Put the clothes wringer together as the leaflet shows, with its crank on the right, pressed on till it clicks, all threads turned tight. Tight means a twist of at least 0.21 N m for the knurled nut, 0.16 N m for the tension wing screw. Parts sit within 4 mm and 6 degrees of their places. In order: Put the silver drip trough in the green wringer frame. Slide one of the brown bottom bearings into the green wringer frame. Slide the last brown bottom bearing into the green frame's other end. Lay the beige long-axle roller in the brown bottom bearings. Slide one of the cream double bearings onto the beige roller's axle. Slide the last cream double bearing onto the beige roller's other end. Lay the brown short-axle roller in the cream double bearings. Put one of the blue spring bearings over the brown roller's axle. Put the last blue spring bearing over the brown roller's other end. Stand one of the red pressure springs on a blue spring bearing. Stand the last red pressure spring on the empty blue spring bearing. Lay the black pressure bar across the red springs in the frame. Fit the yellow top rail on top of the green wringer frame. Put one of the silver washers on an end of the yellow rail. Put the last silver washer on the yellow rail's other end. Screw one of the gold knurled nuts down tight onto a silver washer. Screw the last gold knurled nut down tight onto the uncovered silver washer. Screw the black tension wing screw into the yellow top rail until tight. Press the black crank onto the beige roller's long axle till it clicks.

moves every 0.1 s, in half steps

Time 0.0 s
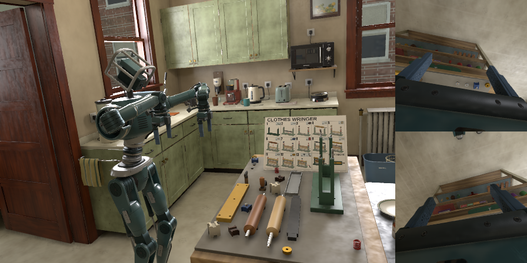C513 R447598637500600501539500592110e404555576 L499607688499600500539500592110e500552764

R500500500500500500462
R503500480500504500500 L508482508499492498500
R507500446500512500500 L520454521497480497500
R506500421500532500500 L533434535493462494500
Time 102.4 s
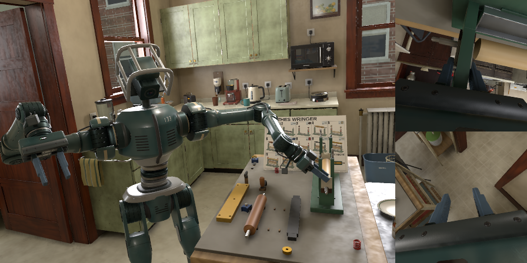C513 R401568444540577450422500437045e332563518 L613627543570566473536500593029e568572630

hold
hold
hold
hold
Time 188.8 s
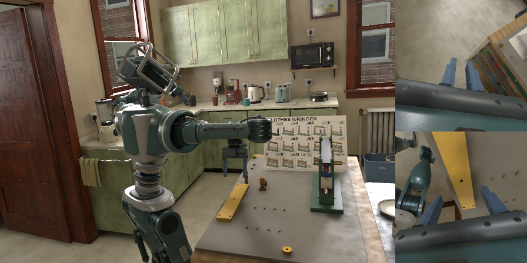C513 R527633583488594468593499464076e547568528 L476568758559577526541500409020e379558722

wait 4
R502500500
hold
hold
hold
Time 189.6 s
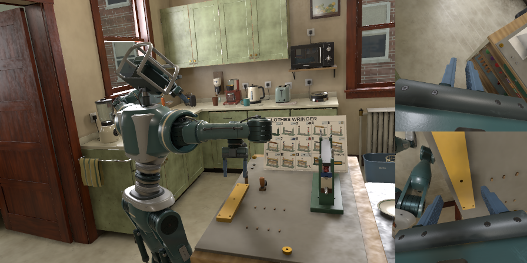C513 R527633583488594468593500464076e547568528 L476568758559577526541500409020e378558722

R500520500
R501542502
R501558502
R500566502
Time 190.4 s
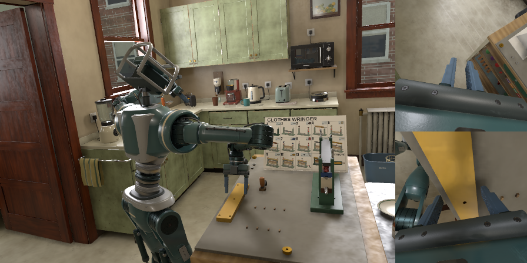C513 R527655584488594467593499464076e549576533 L476568758559577526541500409020e378558722

R501522502
R501512502
R500506500
hold
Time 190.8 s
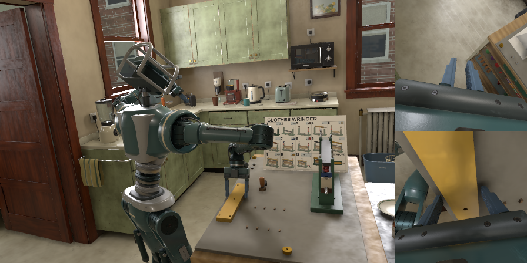C513 R527658584488594468593499464076e550576534 L476568758559577526541500409020e379558722

hold
R500500500500500502492
hold
hold
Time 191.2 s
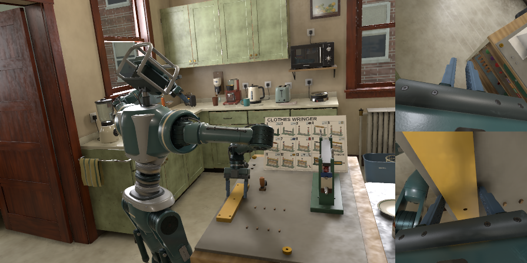C513 R527658584487594468593500464068e550576534 L476568758559577526541500409020e379558722

R500500500500500500492
hold
R500500500500500500492
hold
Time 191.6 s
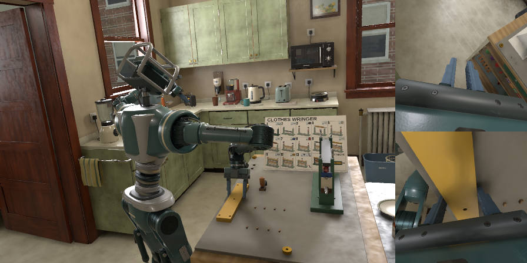C513 R528658584488594468593500464059e550576534 L476568758559577526541500409020e379558722

R498500500500500500492
R498498500
R500486500
R502466500500502498500
R500430500500506498500
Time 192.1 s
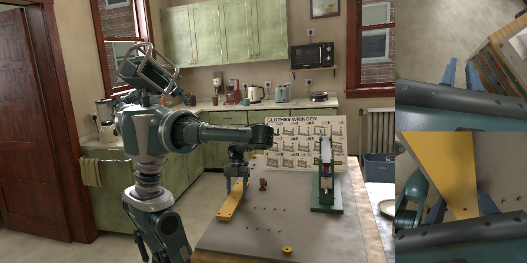C513 R528656584488594468593500464059e549575533 L476568758559577526541500409020e379558722

R502400500501512496500
R519386498501528488500
R538390495502546482500
R556414491505562479500
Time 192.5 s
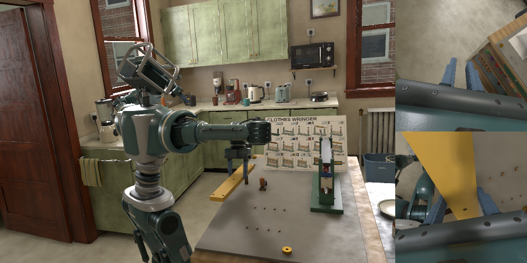C513 R532631584489596473583493445059e545568524 L476568758559577526541500409020e379558722

R566440489507570477500
R573454488509574478500
R574458491509574480500
R574456491510574482500
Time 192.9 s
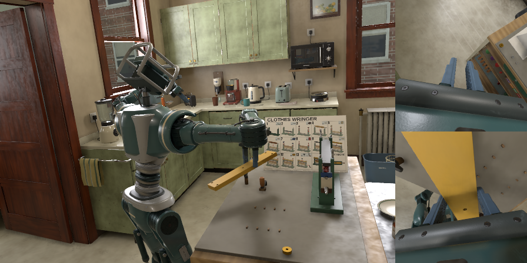C513 R547620581494599484539488409059e540568515 L476568758559577526541500409020e379558722

R573456488511574486500
R573456488513576489500
R573456488513576491500
R572456490513576491500
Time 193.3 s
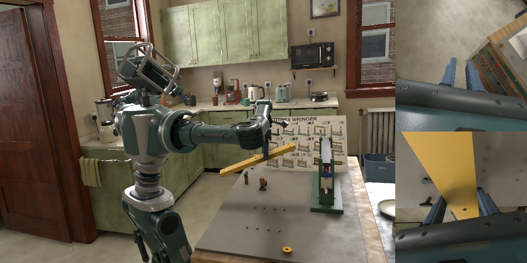C513 R563610579497600497481496402059e537568512 L476568758559577526541500409020e379558722

R572456490514576493500e496490499
R574456491515574495500e498486500
R575454489517574498500
R573456488518576500500
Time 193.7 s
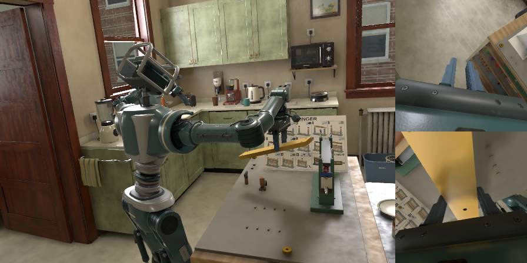C513 R578602577502600507436506424059e537565512 L476568758559577526541500409020e379559722

R573456488518576502500
R572456490519574505500
R575456489521574507500
R583462487522574509500
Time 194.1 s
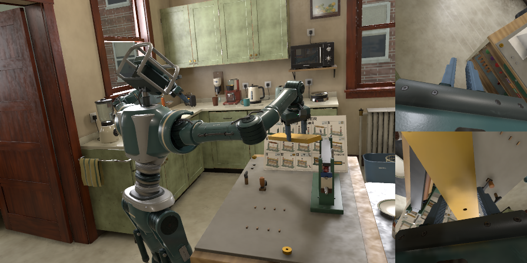C513 R596592574507598520403511481059e539563515 L476568758559577526541500409020e379558722

R590470486522572511500
R598488484520562511500
R596506484516550510500
R575514487511532507500
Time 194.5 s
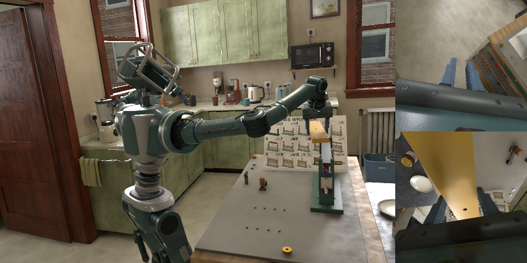C513 R617589570511595530404501529059e545560525 L476568758559577526541500409020e379558722

R545514492506516501500
R519508496
hold
hold
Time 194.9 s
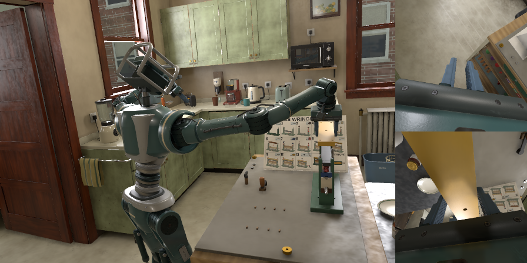C513 R623591569512594532407500536059e547560529 L476568758559577526541500409020e379558722

hold
R500506502
R500514502502500499500
R500516500
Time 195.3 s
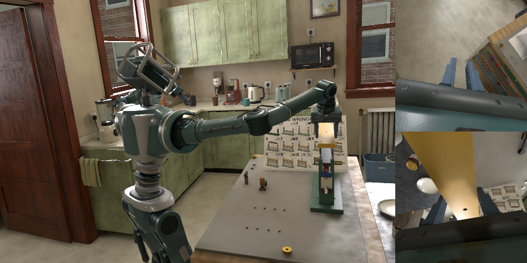C513 R623593569513594532407500536059e547560529 L476568758559577526541500409020e379558722

R500516500
R500514502
R500512502
R500508500
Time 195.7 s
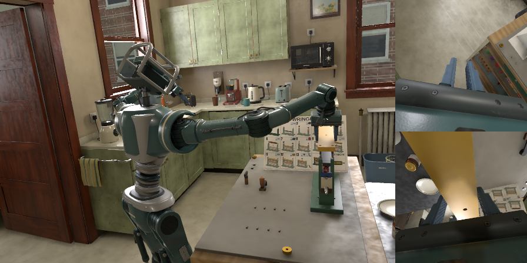C513 R623597569513594532407500536059e547562528 L476568758559577526541500409020e379558722

R500504500
hold
hold
hold
R500510500e500496498
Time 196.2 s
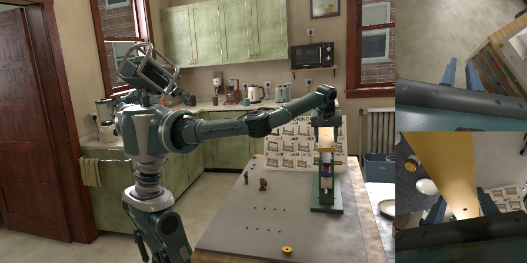C513 R623597569512594532407500536059e547562528 L476568758559577526541500409020e379558722

R500524500
R498530500502500500500
R498530500
R498520500
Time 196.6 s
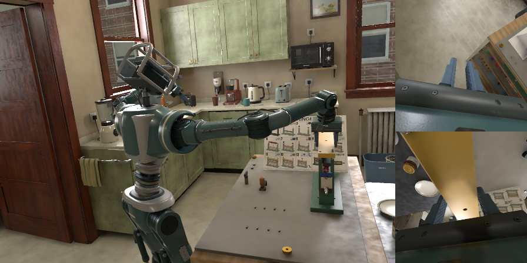C513 R623603569512594533407500536059e546563526 L476568758559577526541500409020e379559722

R498510500
hold
R500502500
hold
hold
R500500500
hold
hold
hold
R500498500
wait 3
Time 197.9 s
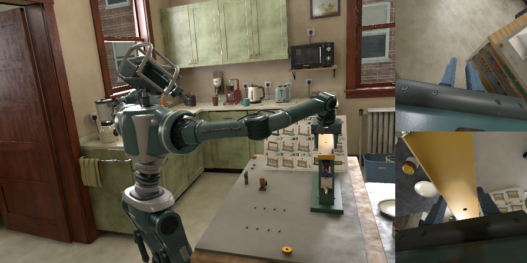C513 R623604569512594533407500536059e546564526 L476568758559577526541500409020e379559722

R500500500500500500512
hold
hold
hold
